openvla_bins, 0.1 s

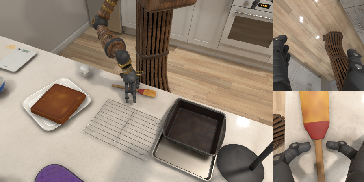R 0 -3 1230, 32 75 58, -28 66 -70, 31, tips 0 -25 129, 23 102 130, 0 23 130, -23 103 129. L 664 -448 1084, 0 68 74, -94 25 -22, 126, tips 0 76 145, 23 -74 147, 0 -74 147, -23 -74 147. Camera 1818, 0 -68 -74

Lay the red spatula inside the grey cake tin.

128 128 128 128 128 128 59 128 129 128 128 128 128 128 127 128 128 128 128 128 128 128 128 128 128 255 128 128 128 128 128 128 128 128 128 128 128 128
